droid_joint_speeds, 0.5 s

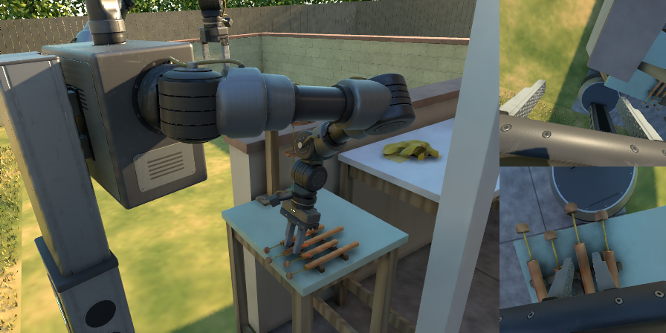R joints 84 22 -126 107 -55 0 1, 375 -179 35, -26 4 -97, 16 99 0, 29. L joints 142 31 -135 90 -78 42 137, 530 345 471, 0 0 -100, 0 -100 0, 110. Torso joints 738. Base. Camera -205 -739 631, 57 72 -40, 77 -64 -5

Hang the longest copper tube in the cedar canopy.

[-0.05, -0.01, -0.01, -0.03, 0.02, -0.03, -0.02, 1.00, 0.00, 0.00, 0.00, 0.00, 0.00, 0.00, 0.00, 0.00, 0.000, 0.000, 0.000, 0.000]
